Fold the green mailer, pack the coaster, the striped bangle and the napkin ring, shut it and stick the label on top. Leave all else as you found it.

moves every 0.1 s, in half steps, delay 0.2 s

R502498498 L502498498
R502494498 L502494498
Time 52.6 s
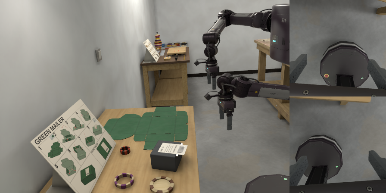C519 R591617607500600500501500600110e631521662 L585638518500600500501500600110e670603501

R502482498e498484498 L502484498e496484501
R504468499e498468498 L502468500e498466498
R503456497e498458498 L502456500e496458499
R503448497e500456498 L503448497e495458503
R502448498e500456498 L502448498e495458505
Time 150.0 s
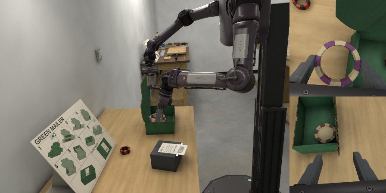C519 R496611623491577436401500513055e568513667 L502629537463593503507500600079e585568471

L503500600500506500500
L505498599
L507496599500504500500
L507500597500506502500
L505516587
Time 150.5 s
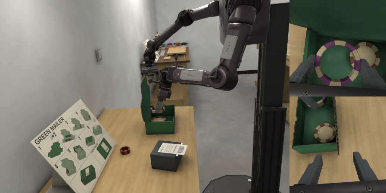C519 R495611623491577437401500514055e568513667 L503629566463593504511500599079e574570487

L501536571502502500500
L500562539502502500500
L502582510
L501578496
L503562493
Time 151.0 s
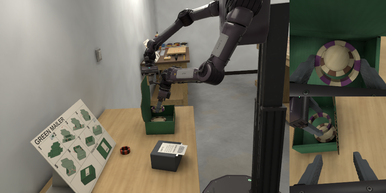C519 R495611623491577436401500514055e568513667 L504640584463593504514501599079e566568503

L503540495
L502522498500500500510
L502510498500500500509
hold
hold
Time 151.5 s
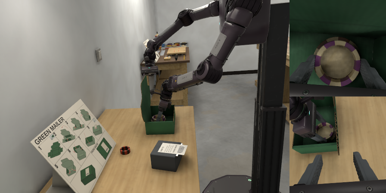C519 R495611623491577437401500514055e568513667 L504653584463593505514501599079e565567508

hold
hold
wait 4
R503496495 L501498494e492494502
hold
hold
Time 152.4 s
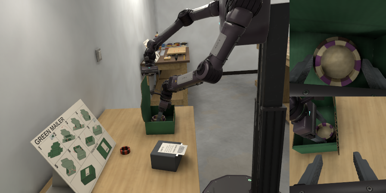C519 R495611623491577436401500514055e568513667 L504653584463593505514500599088e565567508

hold
R503498497 L520458496
L535416492
L535404482
L528412469500500500487
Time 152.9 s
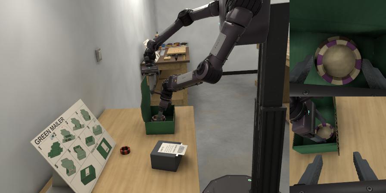C519 R495611623491577436401500514055e568513667 L505650584463593505514500599088e565567505

L508440441
L488470415
L476488401
L474494399e525498445
L474496399e524496450
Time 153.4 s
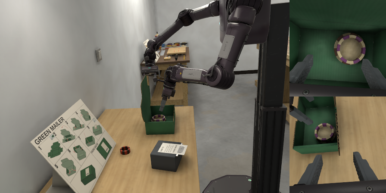C519 R496611623491577436401500514055e568513667 L509631571463593505514500599088e573570490

L474496399e526496458
L474496399
L472496400
L473496402
L474498401
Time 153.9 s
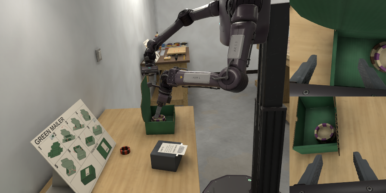C519 R496611623491577437401500514055e568513667 L501629544463593505514500599075e581569475

L471498402e502488473
L461496406e487486478
L441496425
L421498448
L406498465
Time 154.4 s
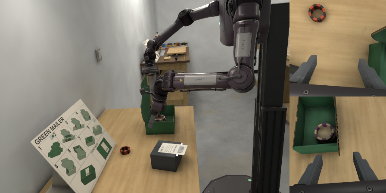C519 R496611623491577437401500514055e568513667 L492629517463593505514500599075e585566467

L407502475
L422524482
L444548486
L471556490
L493552495
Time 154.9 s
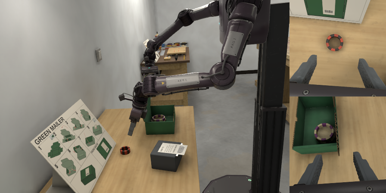C519 R495611623491577437401500514055e568513667 L468632507463593505514500599075e568563473

L504532499
hold
hold
hold
hold
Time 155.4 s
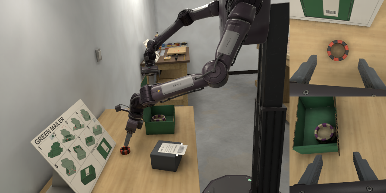C519 R495611623491577437401500514055e569513667 L464642506463593505514500599075e563562476

hold
L502500502
hold
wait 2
L494520499
L485544499
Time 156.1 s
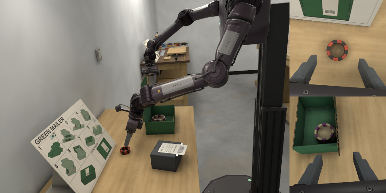C519 R495611623491577437401500514055e568513667 L464643506463593505514500599075e563562476

L482550502
L482542504
L488532501
L494522499
L500510500
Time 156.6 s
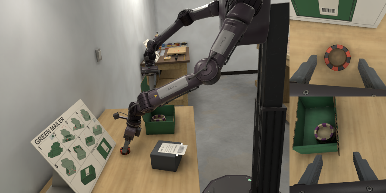C519 R495611623491577437401500514055e568513667 L459653507463593505514500599075e556560484

hold
hold
L502498498500500500464
L502498498
hold
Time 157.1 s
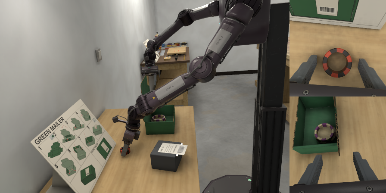C519 R496611623491577437401500514055e569513667 L458656507463593505514500599075e554558487

hold
hold
hold
hold
hold
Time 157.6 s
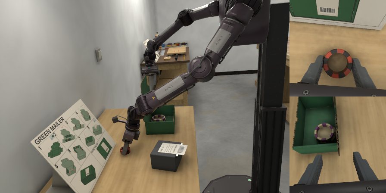C519 R495611623491577437401500514055e568513667 L458657507463593505514500599049e553558488

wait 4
L506494499
hold
hold
hold
L502466502
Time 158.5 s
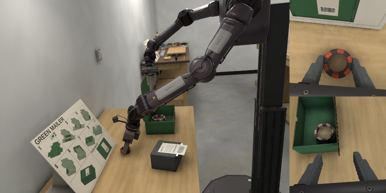C519 R495611623491577437401500514055e568513667 L458656507463593505514500599049e554558487

L502430500
L505410497
L510402498
L533410501e527504465
L560430503
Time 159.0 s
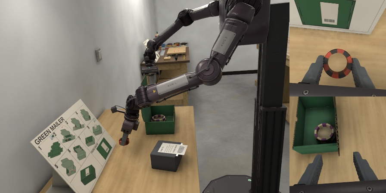C519 R495611623491577437401500514055e568513667 L458644507463593505514500599049e558560480

L585460506
L600486507
L608498509
L608500509
L606500510
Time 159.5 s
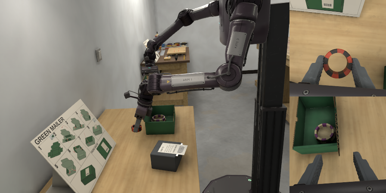C519 R495611623491577436401500514055e568513667 L479628508463593505514500599049e574564470

L601500515
L578500540
L552500569e508508510
L518498590e477518534
L489498601e454522553
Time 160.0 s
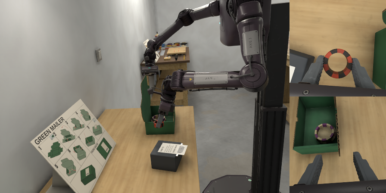C519 R496611622491577437401500514055e568513667 L504628516463593505514500599049e594565462

L480500605
L481498602
L483496600
L484502596
L487524581
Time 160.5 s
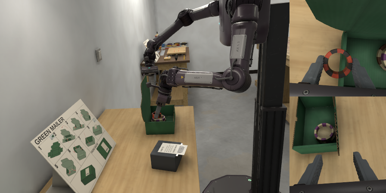C519 R495611623491577437401500514055e568513667 L501628544463593505514501599049e583569475

L488552560
L494576530
L499590506
L503582495
L503564495e485496516
